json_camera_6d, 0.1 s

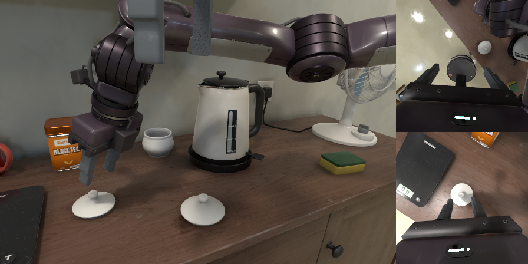R -181 71 440, -37 81 46, 44 -28 85, 44. L -15 -82 228, -3 93 36, 32 -33 89, 110. Camera 1117, 4 -93 -36
{"right": {"position": [-0.181, 0.071, 0.440], "rotation": [-0.816, -0.519, 0.254, 0.443, -0.279, 0.852], "gripper": 0.044}, "left": {"position": [-0.015, -0.082, 0.228], "rotation": [-0.946, -0.146, 0.289, 0.322, -0.329, 0.888], "gripper": 0.110}}

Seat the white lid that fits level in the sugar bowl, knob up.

{"right": {"position": [-0.190, 0.072, 0.440], "rotation": [-0.822, -0.504, 0.263, 0.452, -0.299, 0.840], "gripper": 0.044}, "left": {"position": [-0.015, -0.082, 0.228], "rotation": [-0.946, -0.146, 0.288, 0.322, -0.330, 0.888], "gripper": 0.110}}
